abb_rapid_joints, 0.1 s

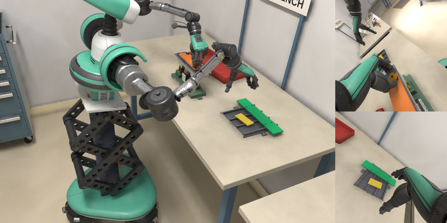R joints 86 87 -58 109 82 -75 23, 494 -401 1070, 1 0 -100, 100 0 1, 96, tips 15 -12 123, 21 106 124, 4 106 125, -13 107 122, -28 104 102. L joints 117 24 -99 91 127 -57 -34, 455 -79 1041, 0 0 -100, 7 100 0, 19, tips 15 -29 125, 24 -63 125, 6 -62 126, -10 -42 56, -22 -42 51. Torso joints 229. Base. Camera -255 -1315 1750, 34 74 -58, 92 -40 2
T_ROB_R: MoveAbsJ [85.9,87.1,-57.5,109.5,82.0,-74.6,22.7], vmax, fine, tool0;
T_ROB_R: g_MoveTo 96.0;
T_ROB_R: Set_thumb [14.9,-12.0,123.1];
T_ROB_R: Set_index [21.1,105.6,124.2];
T_ROB_R: Set_middle [3.9,106.3,125.3];
T_ROB_R: Set_ring [-12.5,106.7,121.6];
T_ROB_R: Set_little [-28.2,104.4,102.2];
T_ROB_L: MoveAbsJ [117.4,23.6,-98.8,90.8,127.4,-57.1,-34.3], vmax, fine, tool0;
T_ROB_L: g_MoveTo 18.6;
T_ROB_L: Set_thumb [14.5,-29.1,124.6];
T_ROB_L: Set_index [24.1,-63.1,125.2];
T_ROB_L: Set_middle [6.4,-62.5,125.6];
T_ROB_L: Set_ring [-9.9,-42.1,55.9];
T_ROB_L: Set_little [-21.9,-41.9,50.8];
Set_torso [228.5];
Set_base [0.0,0.0,0.0];

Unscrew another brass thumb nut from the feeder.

T_ROB_R: MoveAbsJ [86.1,87.2,-57.4,109.4,82.2,-74.7,22.6], vmax, fine, tool0;
T_ROB_L: MoveAbsJ [126.6,24.9,-107.1,99.0,120.5,-45.8,-9.5], vmax, fine, tool0;
T_ROB_L: g_MoveTo 3.5;
T_ROB_L: Set_thumb [17.5,-58.1,113.7];
T_ROB_L: Set_index [22.1,-50.1,121.2];
T_ROB_L: Set_middle [5.4,-48.5,119.6];
T_ROB_L: Set_ring [-10.7,-42.9,55.9];
T_ROB_L: Set_little [-21.5,-41.9,50.8];
Set_torso [227.1];
